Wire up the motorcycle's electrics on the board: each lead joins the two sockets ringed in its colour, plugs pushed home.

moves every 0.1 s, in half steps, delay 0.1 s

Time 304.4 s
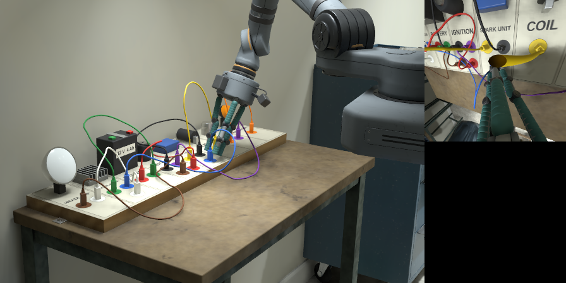C517 R502631667465590473487524596023e540515659

R505474503
R511444503
R517412504
R521394497
R528388483504502502500
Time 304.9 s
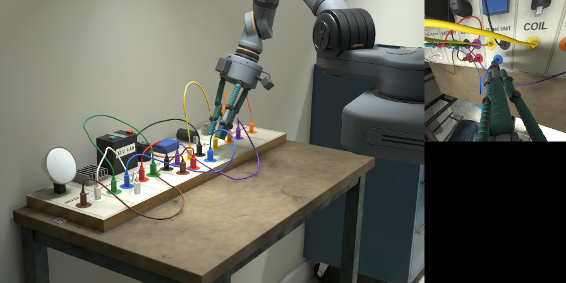C517 R504617668465590474487523596023e543507655

R530394465510506505500
R535406440511508506500
R537422421511508506500
R534444418511506506500
R531464424508506506500
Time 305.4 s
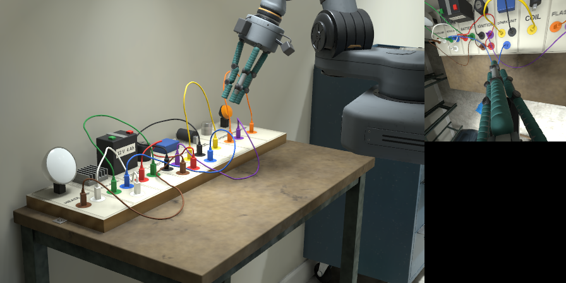C517 R514592654459590486493512599023e555484630

R523478436504504502500
R518488451500502500500e508488440
R509496474
R502500490
hold
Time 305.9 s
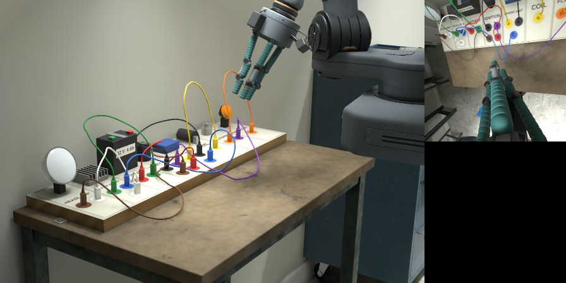C517 R518588641457590491495508600023e560478611

R501500501500500500500
hold
hold
hold
hold
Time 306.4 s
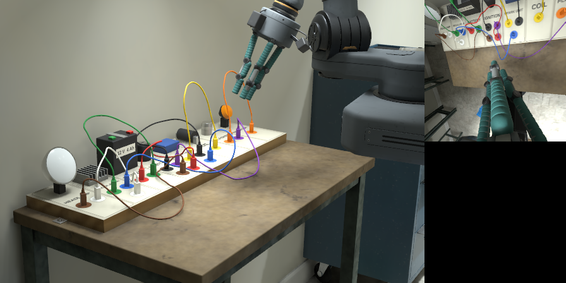C517 R518588641457590490495508600023e560478611

hold
hold
hold
hold
hold
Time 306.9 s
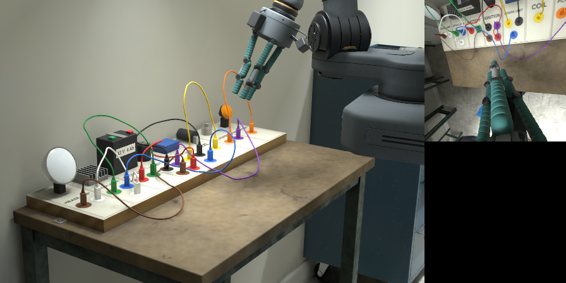C517 R518588641457590490495508600023e560478611

hold
hold
hold
hold
hold
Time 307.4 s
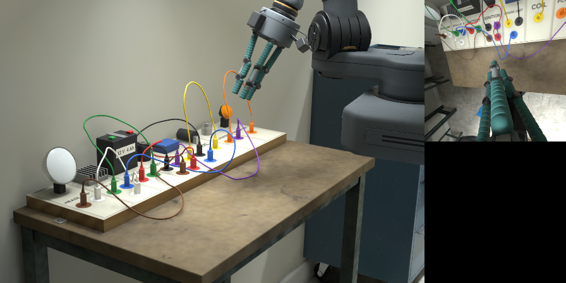C517 R518588641457590490495508600023e560478611

done
